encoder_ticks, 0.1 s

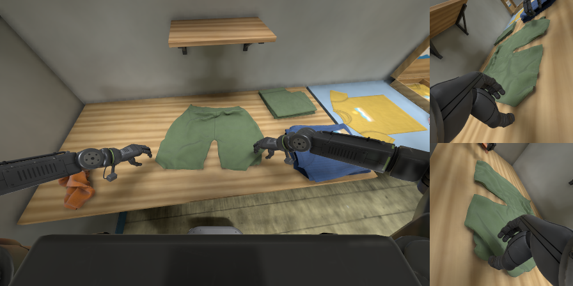R joints 69 64 -100 106 84 -29 -19, 458 -215 71, 0 0 -100, 55 84 0, 38, tips 13 14 104, 17 64 105, 3 65 105, -11 65 102, -23 66 91. L joints 87 82 -127 111 113 -8 -45, 424 310 82, 13 -11 -99, -73 66 -17, 39, tips 13 -14 104, 18 -64 105, 3 -65 106, -10 -65 102, -23 -66 92. Torso joints 784. Base. Head 0 55. Camera 125 1 643, 57 0 -82, 0 -100 0
2828,2781,908,3258,2999,1723,1837,38,13,14,104,17,64,105,3,65,105,-11,65,102,-23,66,91,3037,2980,600,3310,3329,1956,1537,39,13,-14,104,18,-64,105,3,-65,106,-10,-65,102,-23,-66,92,784,0,0,2048,2049,2675

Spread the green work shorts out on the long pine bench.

2812,2796,906,3282,2904,1739,1954,25,13,22,103,17,61,105,3,63,105,-11,63,102,-23,65,91,3038,2980,600,3310,3329,1956,1537,39,13,-14,104,18,-64,105,3,-65,105,-10,-65,102,-23,-67,92,784,0,0,2048,2049,2675
